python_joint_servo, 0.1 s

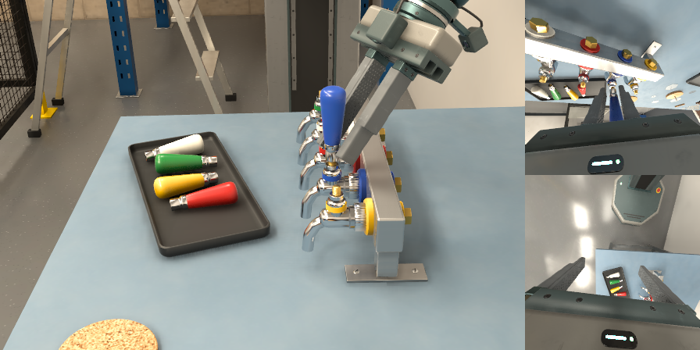R joints 118 45 -90 118 -63 98 -106, 478 -211 360, 0 0 -100, 0 100 0, 128. L joints 68 21 -56 64 74 -65 -23, 848 73 114, 37 -51 -77, 82 57 1, 30. Torso joints 737. Camera 1564 73 471, -87 -11 -48, -11 99 -4
right.servo_j([2.067, 0.793, -1.568, 2.053, -1.096, 1.717, -1.844])
right.gripper.move(0.128)
left.servo_j([1.183, 0.366, -0.984, 1.121, 1.290, -1.135, -0.402])
left.gripper.move(0.030)
torso.move(0.737)

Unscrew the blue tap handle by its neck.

left.servo_j([1.241, 0.289, -0.941, 0.840, 1.499, -1.252, -0.897])
